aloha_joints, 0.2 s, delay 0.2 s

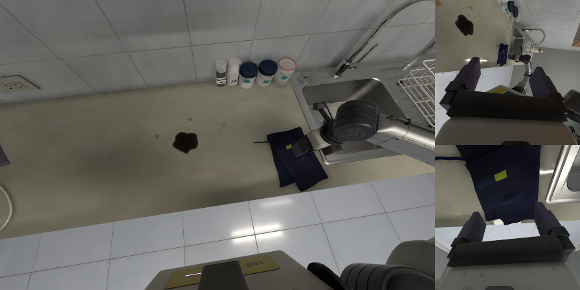R joints 74 80 -79 136 85 -89 49, 343 -348 965, 0 0 -100, 11 -99 0, 94. L joints 65 92 -21 136 127 -59 70, 322 277 1276, 49 -71 -50, 2 -57 82, 94. Torso joints 309. Base. Camera 215 -8 1432, 36 -5 -93, -14 -99 0
[1.137, 1.601, -0.372, 2.373, 2.210, -1.021, 1.225, 1.00, 1.294, 1.396, -1.374, 2.368, 1.483, -1.553, 0.858, 1.00, 0.309, 0.000, 0.000, 0.000]

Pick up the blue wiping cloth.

[1.137, 1.601, -0.372, 2.373, 2.210, -1.020, 1.226, 1.00, 1.143, 1.374, -1.458, 2.323, 1.295, -1.405, 0.857, 0.99, 0.309, 0.000, 0.000, 0.000]
